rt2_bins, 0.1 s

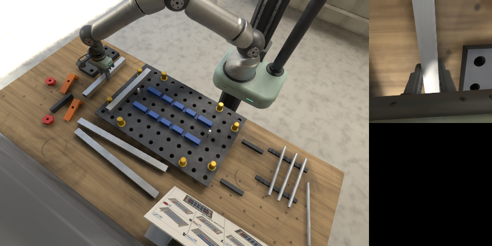R 427 -521 24, 0 1 -100, 3 -100 -1, 25. Base. Camera 838 110 807, -45 -21 -87, -52 85 7

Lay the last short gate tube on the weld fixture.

0 128 129 145 128 128 128 255 128 128 128
